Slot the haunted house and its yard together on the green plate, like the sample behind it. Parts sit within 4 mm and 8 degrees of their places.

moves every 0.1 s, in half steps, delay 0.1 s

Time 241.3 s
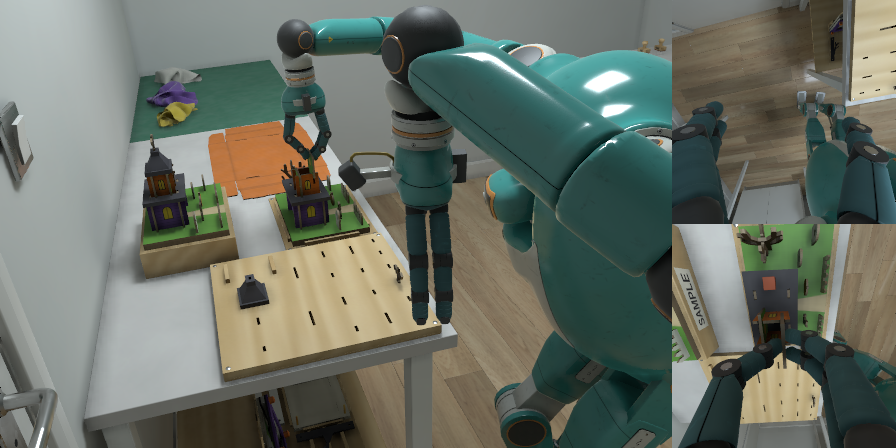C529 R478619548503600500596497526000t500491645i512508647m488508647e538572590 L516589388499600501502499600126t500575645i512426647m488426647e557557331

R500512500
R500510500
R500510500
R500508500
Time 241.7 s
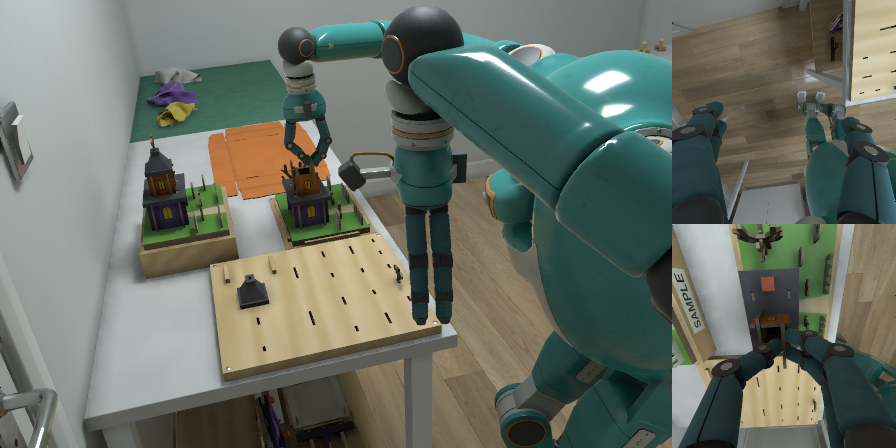C529 R477623548503600500597497526000t500491645i512508647m488508647e538573590 L516589388499600501502499600126t500575645i512426647m488426647e557557331

R500506500
hold
hold
hold
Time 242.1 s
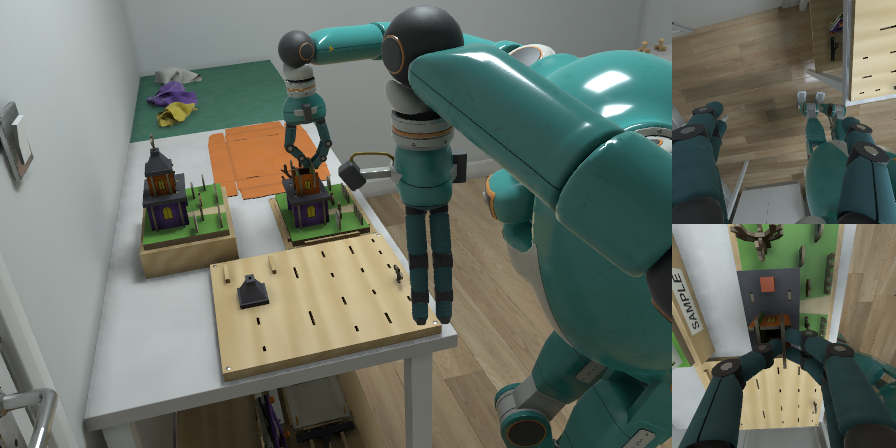C529 R477624548503600500597497526000t500491645i512508647m488508647e538574590 L516589388499600501502499600126t500575645i512426647m488426647e557557331

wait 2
R499504498
R499508498502500499500
R500508500
R500506500t500506497i500495498m500495498
Rt500502499i500498499m500498499
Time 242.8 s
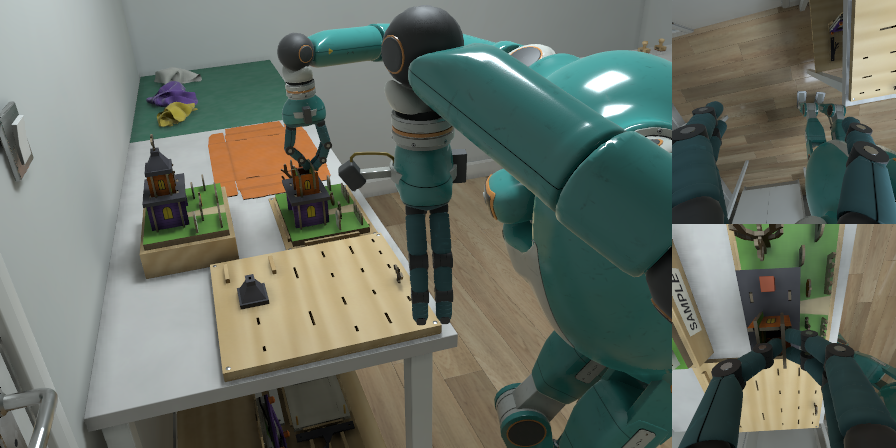C529 R477625548503600501596497526000t500491645i512508646m488508647e538574590 L516589388499600501502499600126t500575645i512426647m488426647e557557331

Rt500499500i500501500m500501500
Rt500498500i500503500m500502500
Rt500497500i500504500m500504500
Rm500503500
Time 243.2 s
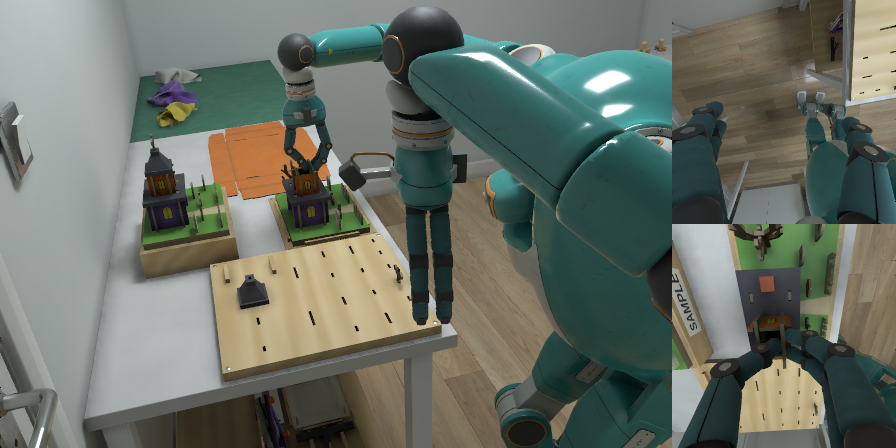C529 R477625548503600501597497526003t500489645i512509646m488509647e538574590 L516589388499600501502499600126t500575645i512426647m488426647e557557331

Ri500503501
Ri500503501
Ri500504502
hold
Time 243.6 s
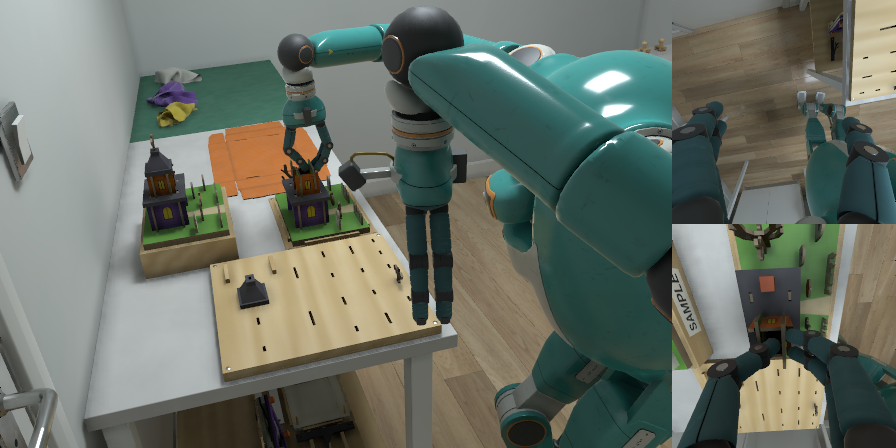C529 R477625548503600501596497526007t500487645i512510646m488512647e538574590 L516589388499600501502499600126t500575645i512426647m488426647e557557331

hold
R500496500i500504502
R500490500498500501500e503486500
R500482500498502504500i500503501e508484504
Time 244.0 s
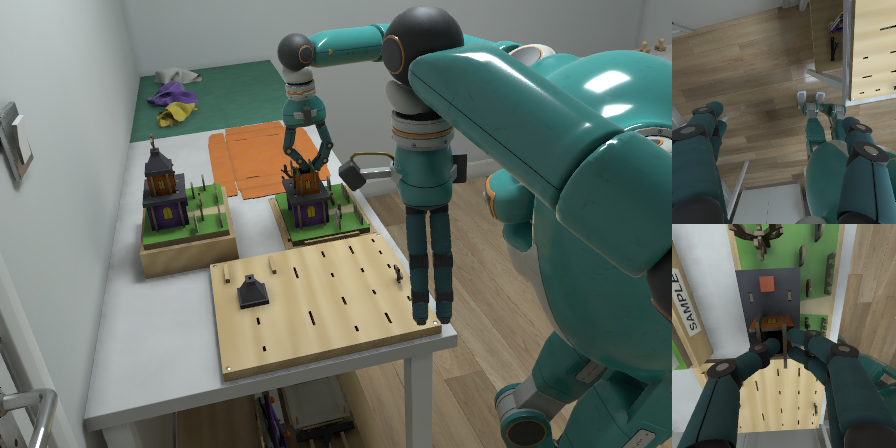C529 R477625548503600501596497526008t500487645i512512647m488512647e538574590 L516589388499600501502499600126t500575645i512426647m488426647e557557331

R500476500i500500499
R500482500500502503500i500499499m500501500
R500486500i500498499
R500494500
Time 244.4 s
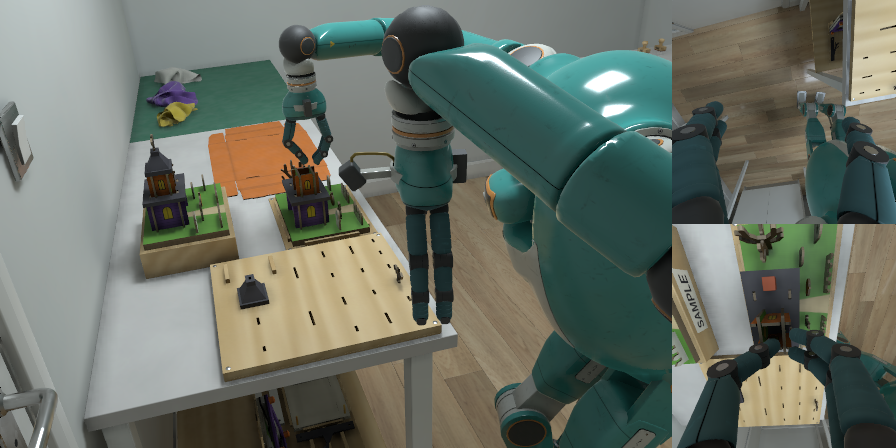C529 R477621548501600500597499525008t500487645i512513647m488512647e539571590 L516589388499600501502499600126t500575645i512426647m488426647e557557331

Rt500499500
hold
hold
Rt500505500i500495500m500495500
Rt500505500
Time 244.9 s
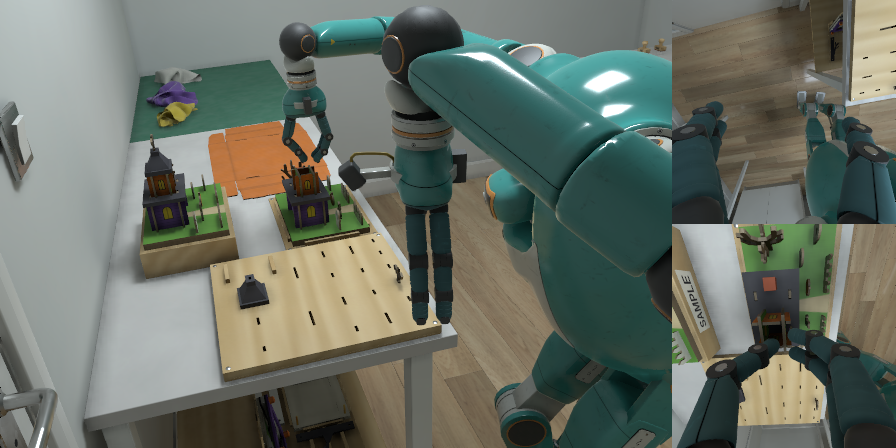C529 R477620548501600500597499525009t500486645i512512647m488513647e539571590 L516589388499600501502499600126t500575645i512426647m488426647e557557331

Rt500505500i500495500m500495500
Rt500505500i500495500m500494500
Rt500502499i500498499m500498499
Rt500504498i500496498m500496498
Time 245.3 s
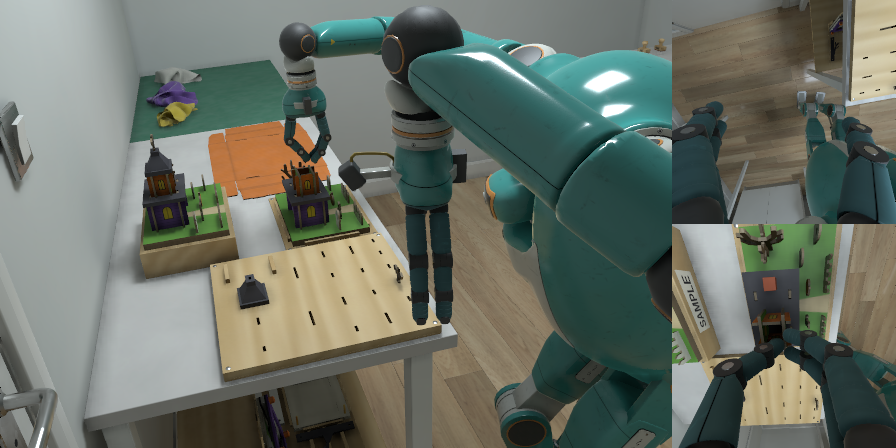C529 R477620548501600500597499525000t500493645i512507647m488506647e539571590 L516589388499600501502499600126t500575645i512426647m488426647e557557331

Rt500504498i500496498m500496498
Ri500497499m500497499
hold
R500502500t500502500i500499500m500499500
R500506500
R500508500
R500506500
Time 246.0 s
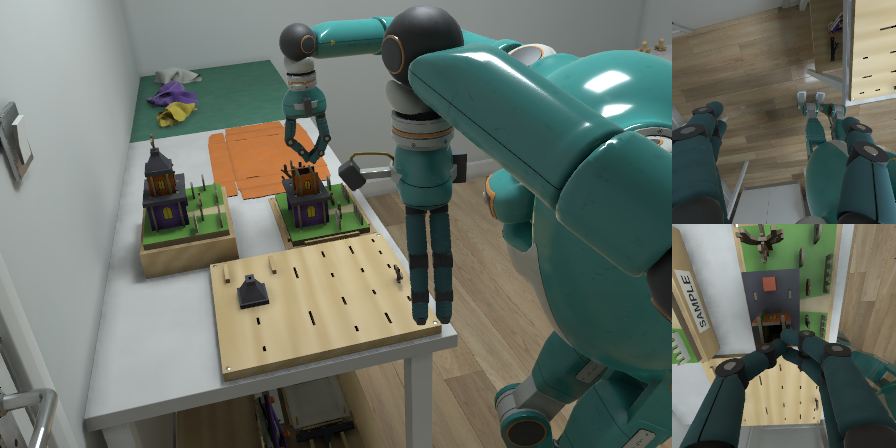C529 R477621548501600500597499525000t500495645i512505646m488505646e539571590 L516589388499600501502499600126t500575645i512426647m488426647e557557331

R500504500
R500504500
hold
R503502500
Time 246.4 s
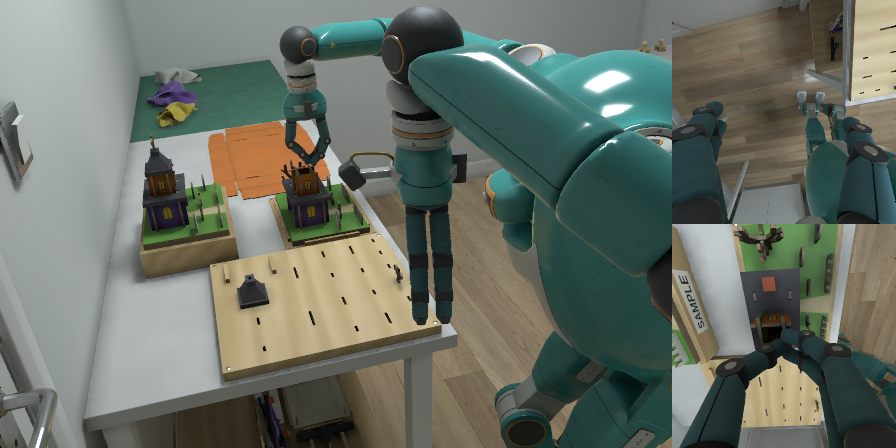C529 R477622548501600500597499525000t500495645i512505646m488505646e539572590 L516589388499600501502499600126t500575645i512426647m488426647e557557331

hold
hold
hold
R500502500
R497502500
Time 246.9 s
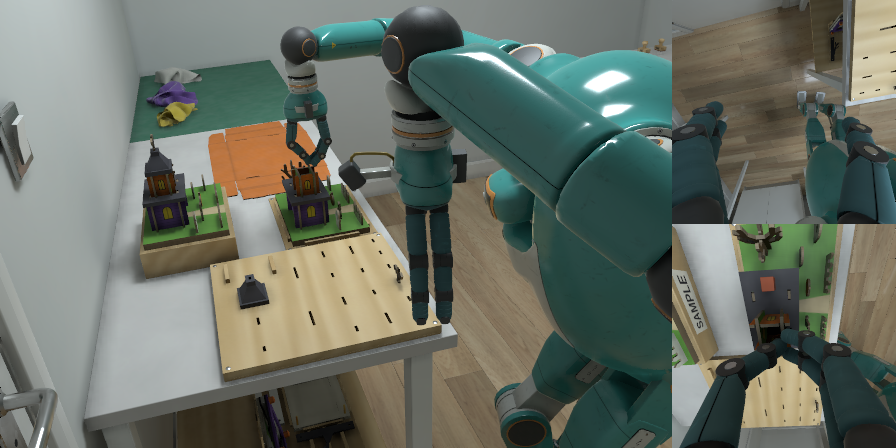C529 R478622548501600500597499525000t500495645i512505646m488505646e539572590 L516589388499600501502499600126t500575645i512426647m488426647e557557331

R497504500
hold
hold
hold
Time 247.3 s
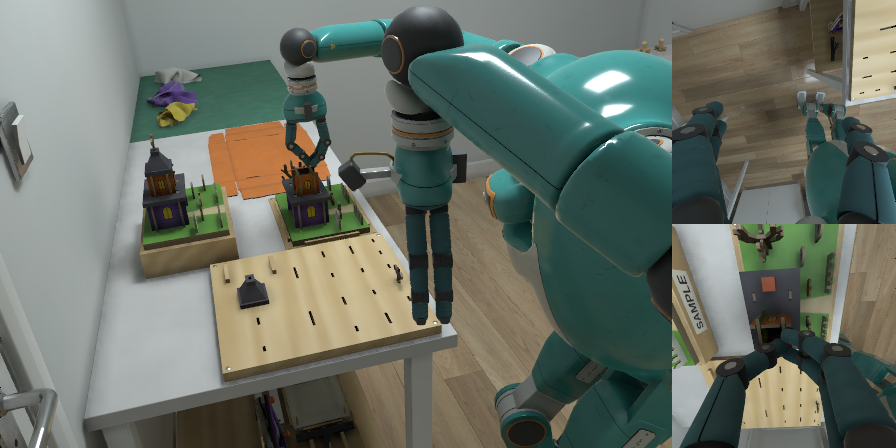C529 R477623548501600500597499525000t500495645i512505646m488505646e539572590 L516589388499600501502499600126t500575645i512426647m488426647e557557331

R500494500
R500488500
R500488500
R500490500
hold
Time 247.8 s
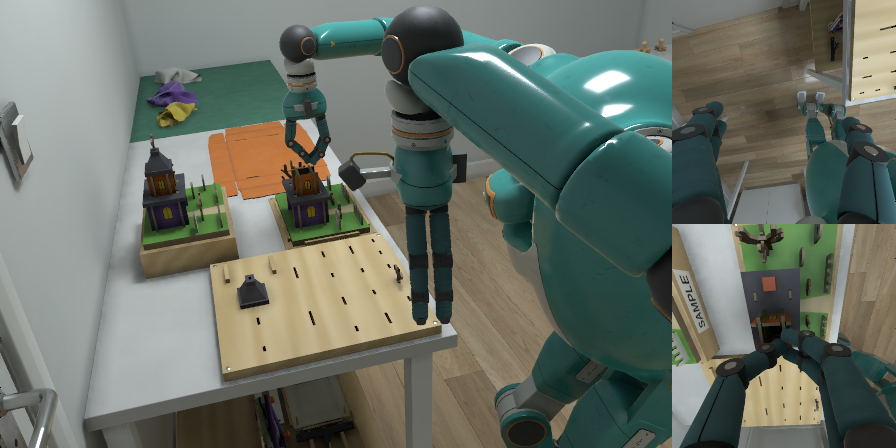C529 R477621548501600500597499525000t500495645i512505646m488505646e539572590 L516589388499600501502499600126t500575645i512426647m488426647e557557331

hold
R500500500
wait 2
Rt500500499i500499500m500499500
Rt500496500i500503500m500503500
Rt500491500i500508500m500508500
Rt500490501i500510501m500510501
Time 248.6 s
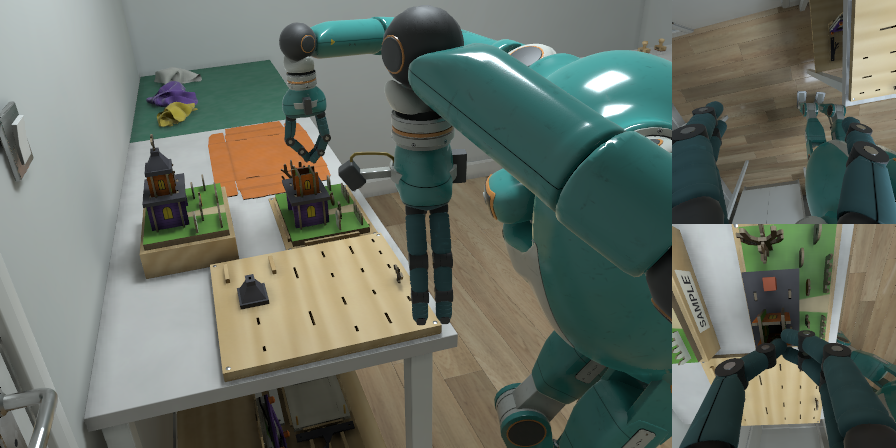C529 R477620548501600500597499525000t500494645i512505646m488505646e539571590 L516589388499600501502499600126t500575645i512426647m488426647e557557331

Rm500508501
Rm500504500
Rt500499500
hold
